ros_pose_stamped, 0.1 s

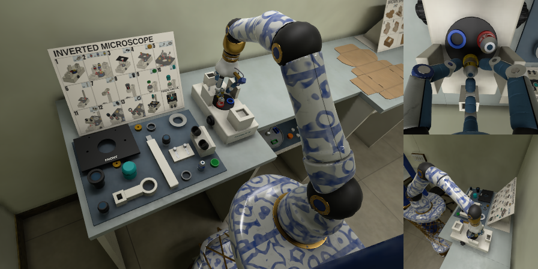R 605 -50 110, 0 0 -100, 45 89 0, 32, tips 0 -24 146, 21 12 146, -21 12 146. Base. Camera 14 436 754, 50 -37 -78, -44 -89 14
pose: {position: {x: 0.6052, y: -0.0501, z: 0.1100}, orientation: {x: 0.229, y: 0.973, z: -0.002, w: 0.002}}
gripper: {position: 0.0321}
thumb: {thumb_x: 0.0000, thumb_y: -0.0239, thumb_z: 0.1462}
index: {index_x: 0.0208, index_y: 0.0118, index_z: 0.1461}
middle: {middle_x: -0.0213, middle_y: 0.0117, middle_z: 0.1461}
base: {forward: 0.0000, left: 0.0000, turn_left: 0.000}

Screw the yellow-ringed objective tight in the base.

pose: {position: {x: 0.6054, y: -0.0505, z: 0.1099}, orientation: {x: -0.009, y: 1.000, z: -0.001, w: 0.002}}
gripper: {position: 0.0320}
thumb: {thumb_x: 0.0000, thumb_y: -0.0240, thumb_z: 0.1462}
index: {index_x: 0.0203, index_y: 0.0113, index_z: 0.1461}
middle: {middle_x: -0.0207, middle_y: 0.0112, middle_z: 0.1460}
base: {forward: -0.0001, left: -0.0001, turn_left: 0.000}
